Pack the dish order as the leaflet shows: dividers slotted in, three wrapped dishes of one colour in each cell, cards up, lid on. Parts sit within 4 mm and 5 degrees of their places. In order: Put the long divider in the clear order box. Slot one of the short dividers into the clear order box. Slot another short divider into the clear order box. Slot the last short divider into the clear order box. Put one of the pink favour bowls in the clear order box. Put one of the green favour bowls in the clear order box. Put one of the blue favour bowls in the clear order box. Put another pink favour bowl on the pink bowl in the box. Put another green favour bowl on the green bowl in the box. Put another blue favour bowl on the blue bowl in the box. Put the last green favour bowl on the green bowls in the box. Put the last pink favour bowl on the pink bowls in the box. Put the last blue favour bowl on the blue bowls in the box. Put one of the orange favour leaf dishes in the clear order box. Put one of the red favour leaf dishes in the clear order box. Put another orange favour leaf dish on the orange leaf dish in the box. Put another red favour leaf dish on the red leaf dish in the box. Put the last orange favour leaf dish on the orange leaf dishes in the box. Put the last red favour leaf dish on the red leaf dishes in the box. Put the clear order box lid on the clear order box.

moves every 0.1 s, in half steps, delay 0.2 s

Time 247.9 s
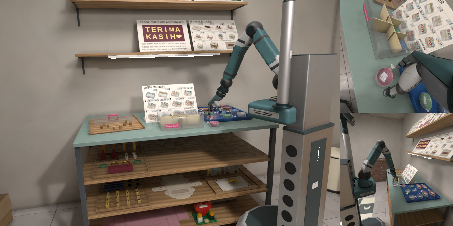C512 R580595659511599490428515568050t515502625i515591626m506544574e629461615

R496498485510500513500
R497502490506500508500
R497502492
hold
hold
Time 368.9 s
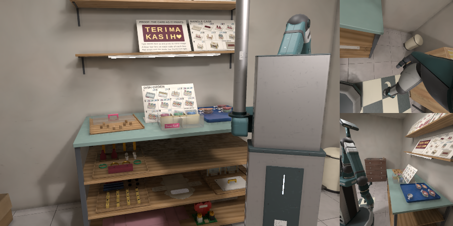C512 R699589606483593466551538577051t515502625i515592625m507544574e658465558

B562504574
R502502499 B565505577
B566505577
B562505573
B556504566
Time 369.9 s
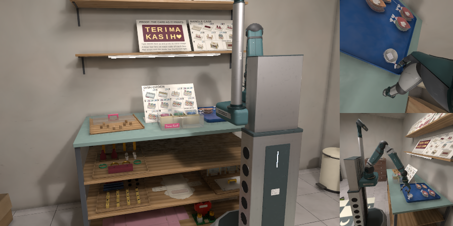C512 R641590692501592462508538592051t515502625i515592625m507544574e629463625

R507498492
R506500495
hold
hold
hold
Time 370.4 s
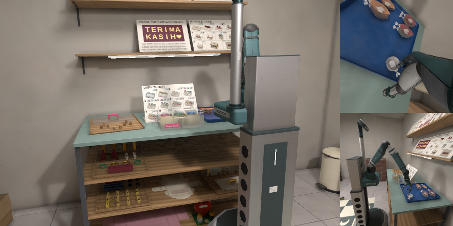C512 R637589696503592462506538592051t515502625i515592625m507544574e627463628

R503500498t500499500
R492502509503498500500t500503500i501495500m500500499
R478502524506494501500t499500500i501499500m499500500
R459502542510490500500t500499500i500501500m500500501
R443502557513488500500m500500501
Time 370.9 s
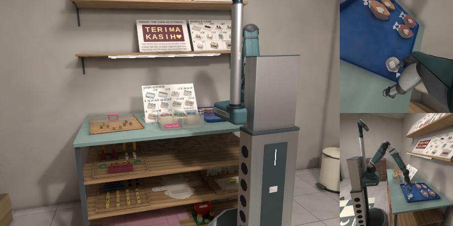C512 R636589697503593463505537593050t515502625i515590625m507544574e626464629

R434500568516486501500
R428502570518486501500
R425502573520488503500
R425502573518490504500
R425502573516490505500
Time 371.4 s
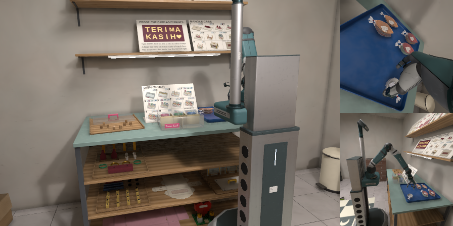C512 R620590714507596474495526596051t515502625i515591626m506544574e620467635

R425502573516490505500
R425502573518492504500
R425502573519492505500
R428502570516494505500
R435502563515494506500
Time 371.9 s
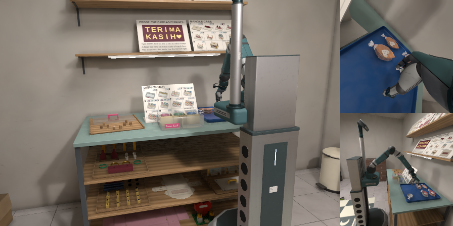C512 R600590734505599489486512598051t515501625i515591626m506544574e612475643

R448502547514496505500
R464500532510496503500
R482500516
hold
hold
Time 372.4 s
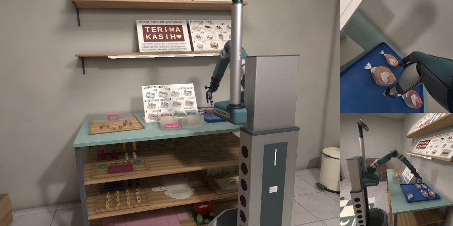C512 R584591750502600500480500598051t515501625i515591626m506544574e606484650

hold
R500500500501500502500
R495500506
R495500509501500502500
hold
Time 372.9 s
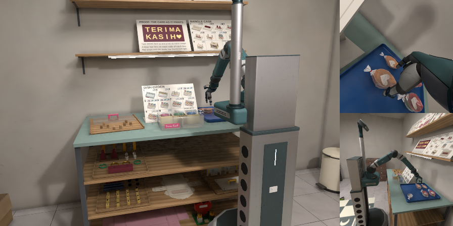C512 R583591751502600501480499598051t515501625i515591626m506544574e605484650

hold
hold
R503508498
R504522499
R504538499
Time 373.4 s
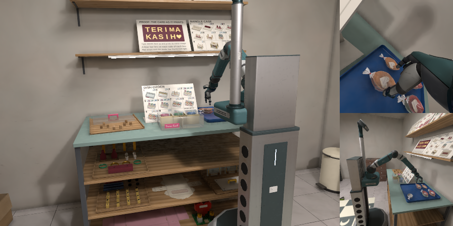C512 R582591753501600502480498598051t515501625i515591626m506544574e605485651

R504550499
R503546498
R503536498
R503522498
hold
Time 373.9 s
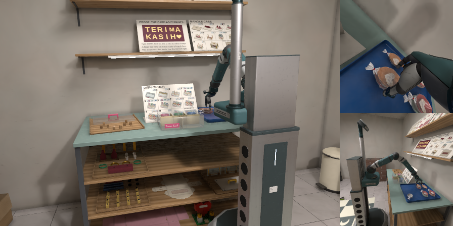C512 R583600753501600502480499598051t515501625i515591626m506544574e604491654

hold
hold
Rt500503500i500496500
hold
Ri500496500
Rt500502500i500496500
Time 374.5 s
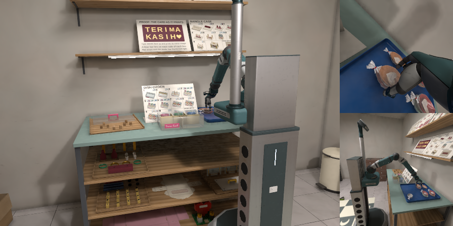C512 R583603753501600502480498598050t515502625i515590626m506544574e604493655

Rt500503500i500496500
Ri500496500
Rt500502500i500495500
Rt500502500i500495500
Rt500502500i500495500
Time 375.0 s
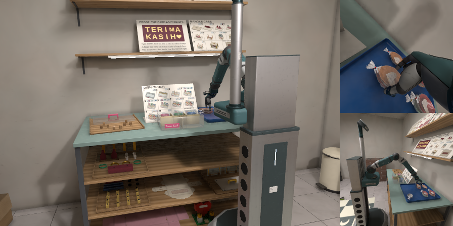C512 R583603753501600502480498598042t515506625i515583626m506544574e604493655

Rt500503500i500495500
Rt500501500i500497500
Rm500500498
Rt500502500i500497500m500500497
R503492498m500500497
R503474498t500503500m500500497
R502452496
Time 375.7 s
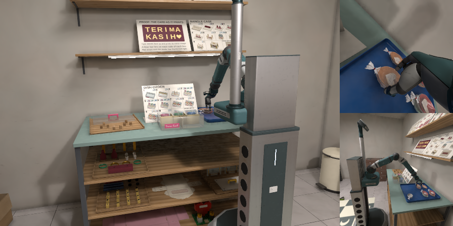C512 R583603753501600502480498598040t515507625i515579626m506544572e604493655

R502432493
R505436476t500503500i501496500
R507462447
R509492420
R511516406
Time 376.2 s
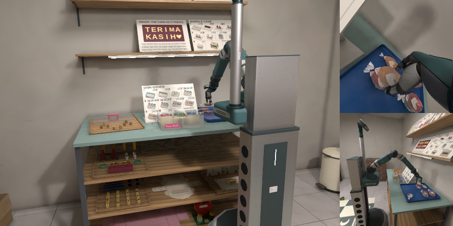C512 R583590751501600502480498598039t515507625i515578626m506544570e605484650

R511528403
R511534406
R509540423500498500500
R507550450
R503556475
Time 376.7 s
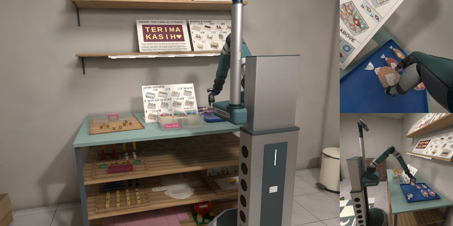C512 R586593728501600503480498598039t515507625i516578626m506544570e606473640

R501552489
R502540496
R502526499
R502514499
hold
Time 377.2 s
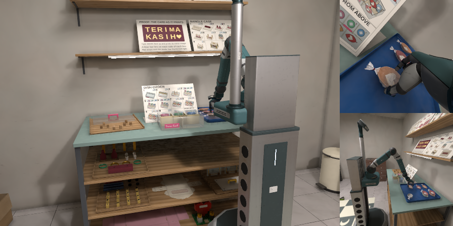C512 R586606721501600502479498598039t515507625i516578626m506544570e605478645

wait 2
Rt500502500i500498500
Rt500501500i500499500
Rt500498500i500502500
Rt500496500i500504500
Rt500491500i500514500m500500501
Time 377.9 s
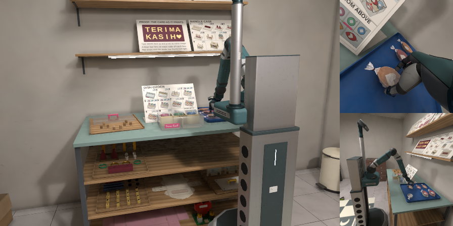C512 R586608721501600502479498598040t515506625i516578626m506544570e605479646

Rt500493500m500500503
Rt500499500i500508499m500500503
Rt500503500m500500503
hold
hold
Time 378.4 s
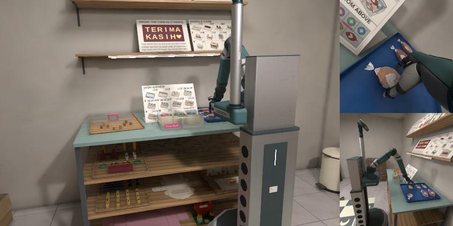C512 R586608721501600502479498598054t515499625i515592626m506544572e605479646

Rm500500501
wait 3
R502496499
R502486499
R501472494497500500500
R499456488494500499500
R490454477487500500500
